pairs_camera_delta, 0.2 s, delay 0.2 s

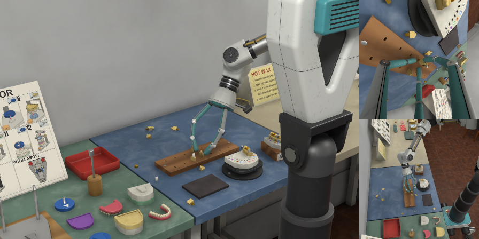R 73 96 1789, -37 93 -6, -52 -26 -82, 25, tips 0 -16 198, 18 10 199, -17 10 199. Base. Camera 869, -1 -91 -42

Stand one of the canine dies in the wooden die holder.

position x=+2 y=+4 z=-2 rotation rx=+15.8 ry=+15.2 rz=-12.2 grip=+16 thumb thumb_x=+0 thumb_y=-25 thumb_z=+5 index index_x=+0 index_y=+0 index_z=+0 middle middle_x=+0 middle_y=+0 middle_z=+0 | base forward=+0 left=+0 turn_left=+0.0
